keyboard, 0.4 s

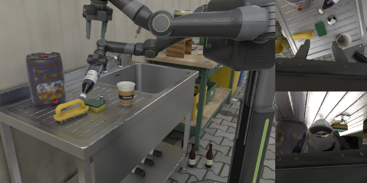R -250 374 1265, -19 63 -75, 98 6 -20, 61. L -177 130 1015, -18 97 19, 83 5 55, 55. Camera 756, 0 35 94, 100 0 0

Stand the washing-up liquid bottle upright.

R> d3 f44 w18 i8 l2 x5
